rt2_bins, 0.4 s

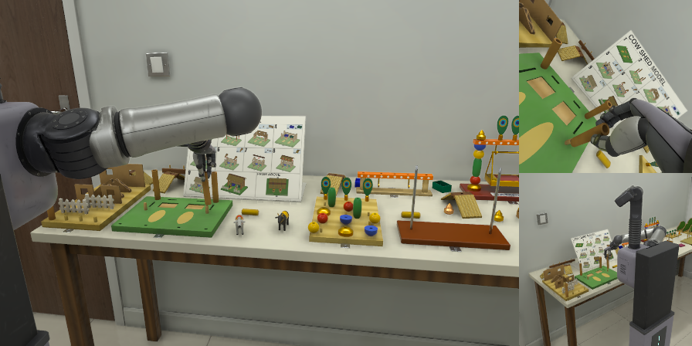R 517 -222 913, 3 0 -100, 100 0 3, 11, tips 13 27 104, 20 51 105, 5 51 105, -8 36 47. Base. Camera -567 -608 1296, 93 19 -32, 19 -98 -3

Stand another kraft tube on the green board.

0 128 128 126 139 130 128 255 128 128 128 128 128 128 128 128 128 128 128 128 128 128 128
